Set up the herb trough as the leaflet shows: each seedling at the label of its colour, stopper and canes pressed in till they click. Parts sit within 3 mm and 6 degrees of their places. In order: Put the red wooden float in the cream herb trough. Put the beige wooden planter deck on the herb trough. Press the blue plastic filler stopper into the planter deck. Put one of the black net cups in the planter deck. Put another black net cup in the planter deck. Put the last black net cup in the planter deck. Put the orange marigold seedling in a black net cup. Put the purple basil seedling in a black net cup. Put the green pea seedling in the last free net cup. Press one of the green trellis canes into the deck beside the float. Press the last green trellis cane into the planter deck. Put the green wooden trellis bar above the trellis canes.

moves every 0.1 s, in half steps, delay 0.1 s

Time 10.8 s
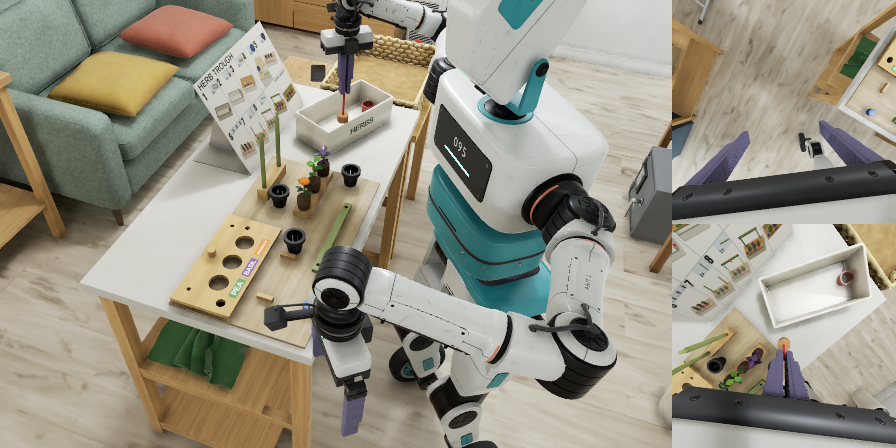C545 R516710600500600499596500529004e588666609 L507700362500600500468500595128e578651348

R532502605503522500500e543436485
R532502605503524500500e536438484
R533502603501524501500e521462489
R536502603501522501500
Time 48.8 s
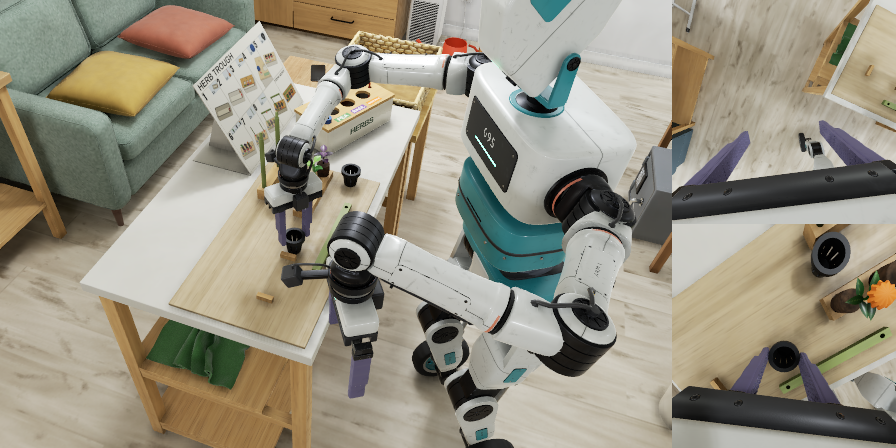C545 R484756498500600500586500551055e518673563 L512700378500600500478500598128e581650356

R500470500
R501440501
R505422518500502500500
R510420536
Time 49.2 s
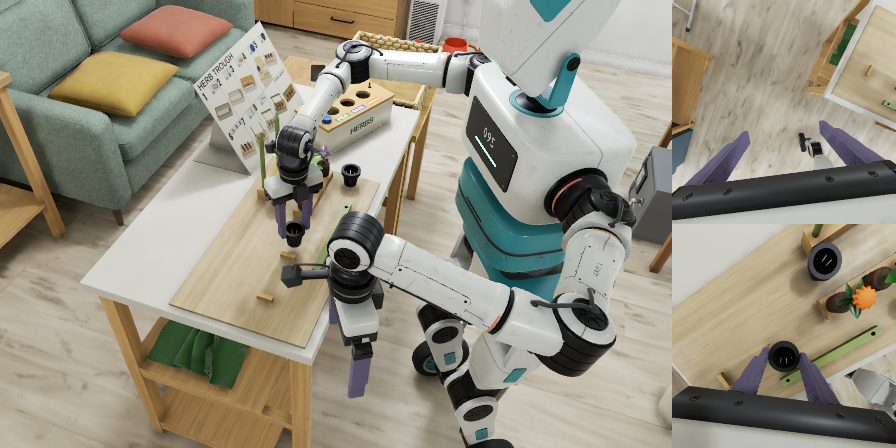C545 R485746499499600500586501551055e519668566 L512700378500600500478500598128e581650356

R514418553
R516418563500502497500
R517424570
R520438576501504499500
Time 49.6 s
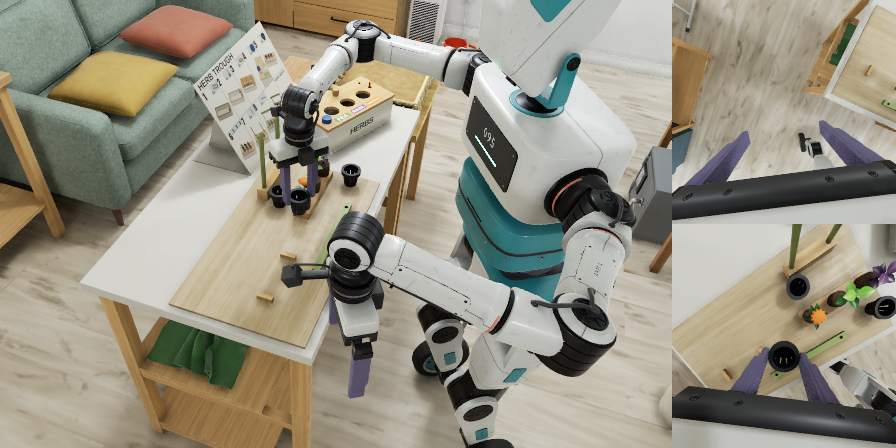C545 R488727514500600499587501550055e524661579 L512700378500600500478500598128e581650356

R525462588
R527482601501504499500
R527492606e567498578
R527494606501504499500e571496570
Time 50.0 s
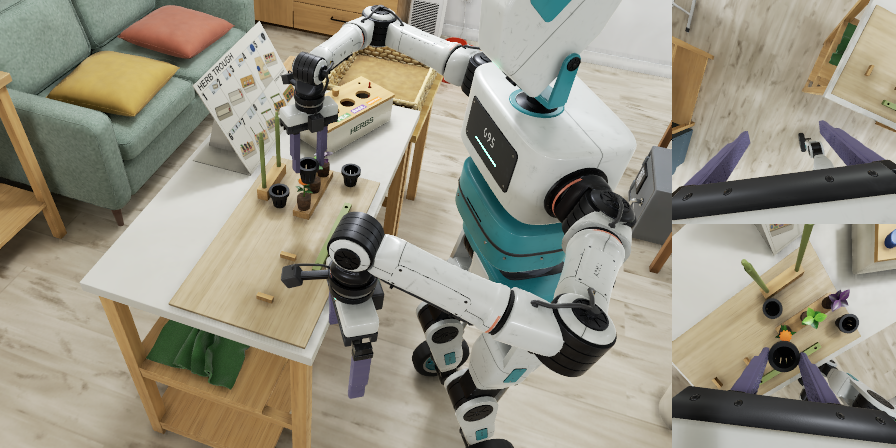C545 R493723533499600500588501547055e537660595 L511700378500600500478500598128e581650356

R527496606501504499500
R527498606501504499500
R527500606501504499500
R529500608501504499500
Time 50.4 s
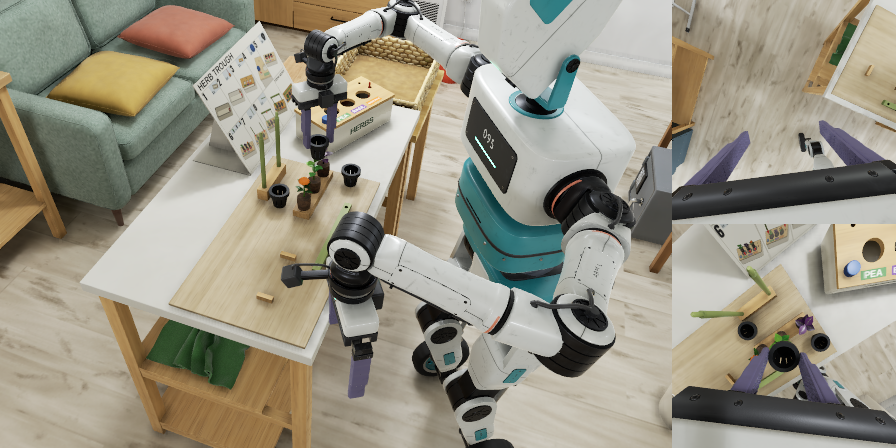C545 R499722556500600499589500545055e554662608 L511700378500600500478500598128e581651356

R529500608500504500500
R527500606500504500500
R527500606503504500500
R527500606503504500500
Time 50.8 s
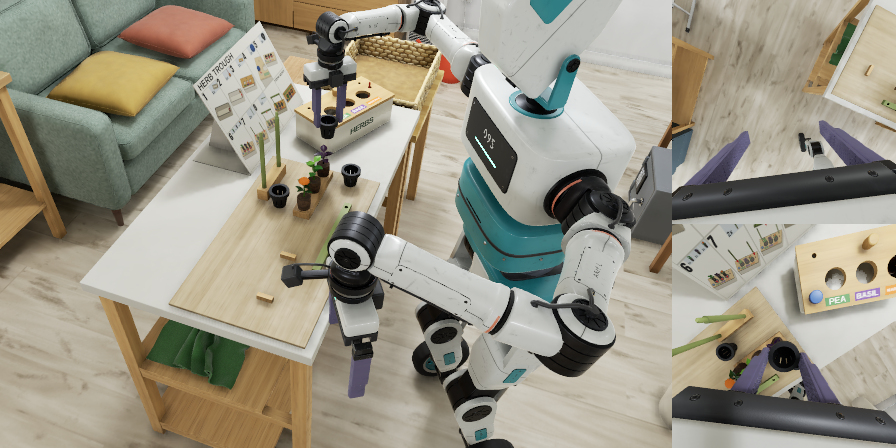C545 R505722580500600499591501542055e571664616 L512700378500600500478500598128e581651356

R527500606501504499500
R526498608501506499500
R527498606
R527500606501504501500
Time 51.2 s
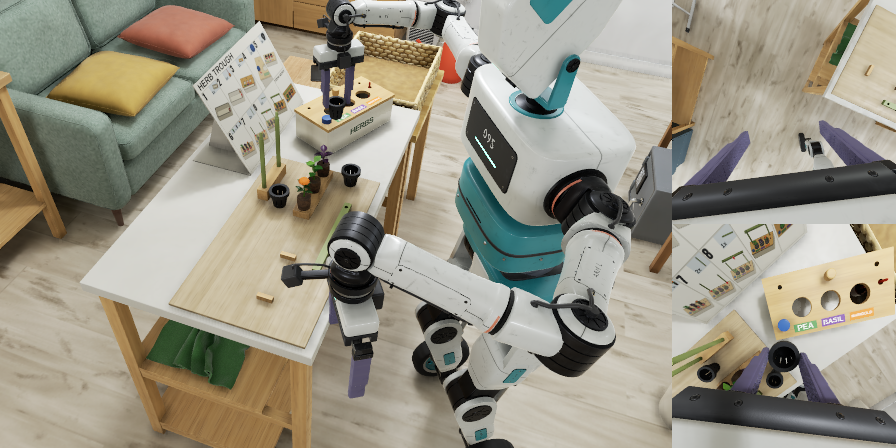C545 R511722603500600499592500539055e584666618 L512700378500600500478500598128e581651356

R527500606501504501500
R527502606501504499500
R526510599501504499500e521506500 Le501500499
R522522585503504500500e517510499
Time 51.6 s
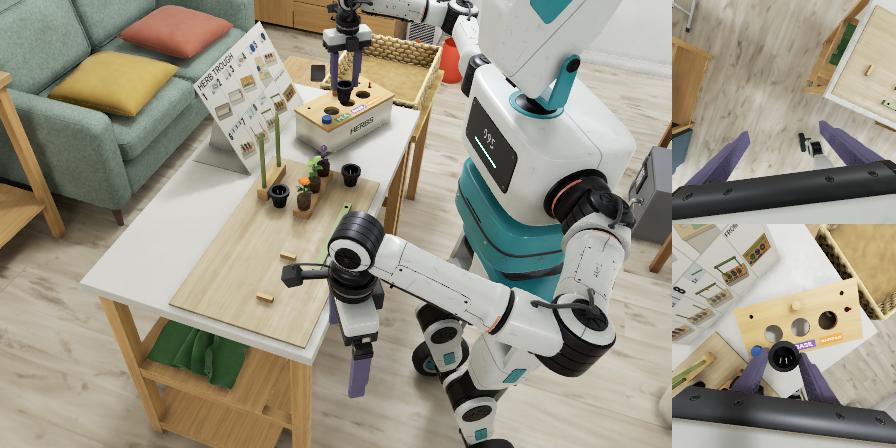C545 R517723626500600499593500537055e591666619 L512700378500600500478500598128e581651356

R515538560
R508548532
R502534513
hold
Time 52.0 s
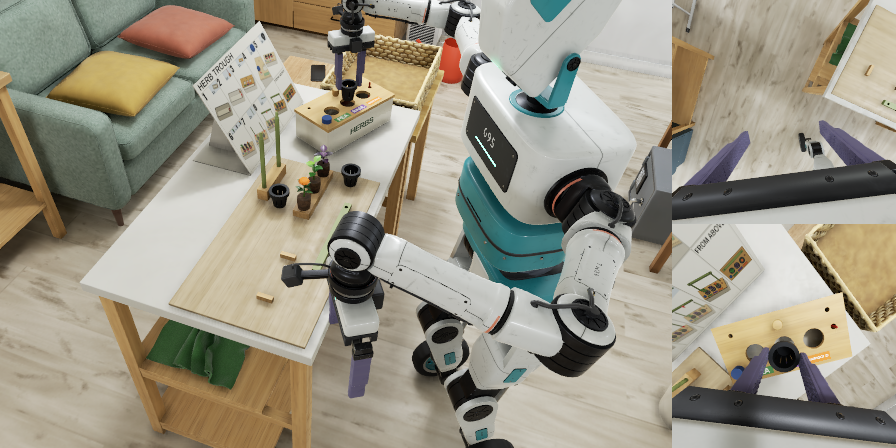C545 R519731635500600500593500536055e592667619 L511700378500600500478500598128e581651356

hold
hold
R501518499
R500536497
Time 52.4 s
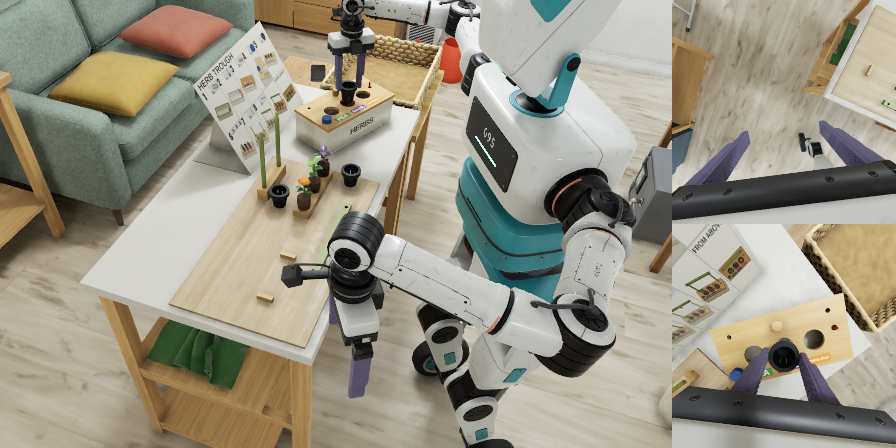C545 R519734635500600500593500536055e593667619 L512700378500600500478500598128e581651356

R500546497499500501500
R499546499
R501538501
R500526500500500500510
